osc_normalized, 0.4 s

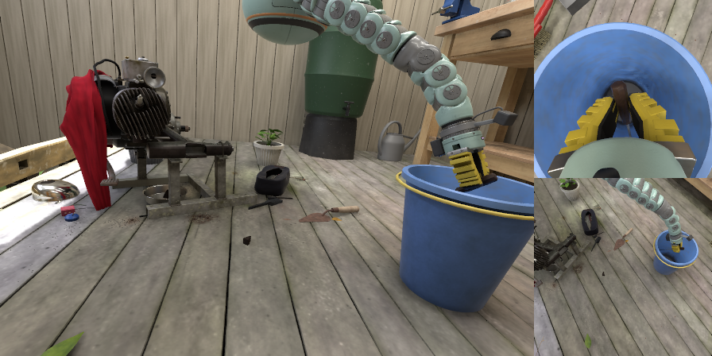R 649 335 272, 44 25 -87, 48 -88 -1, 13. Camera 1155 -158 403, -95 12 -29, 9 99 9

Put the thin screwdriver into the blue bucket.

[0.010, -0.003, -0.032, -0.005, -0.009, -0.003, 0.83]
